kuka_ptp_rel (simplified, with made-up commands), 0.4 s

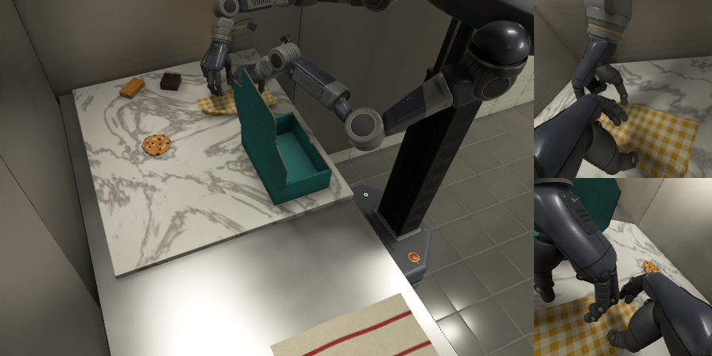R joints 66 68 -79 72 99 -66 -38, 540 -317 69, -7 20 -98, 78 62 7, 51, tips 15 14 125, 24 80 125, 6 80 125, -10 40 66, -21 39 59. L joints -18 65 -66 61 46 -56 32, 474 -270 68, -9 -18 -98, -70 71 -7, 50, tips 15 -14 125, 23 -79 125, 6 -80 125, -10 -40 66, -22 -39 59. Torso joints 650. Base. Camera 914 749 986, -29 -57 -77, -90 43 2

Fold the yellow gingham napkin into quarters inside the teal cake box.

R: PTP_REL {A1 8.52, A2 -2.70, A3 -2.39, A4 8.50, A5 -6.17, A6 4.95, A7 15.65}
R: GRIP(50.2)
L: PTP_REL {A1 -1.87, A2 -1.28, A3 1.84, A4 -1.58, A5 -9.83, A6 -1.30, A7 17.42}
L: GRIP(50.0)
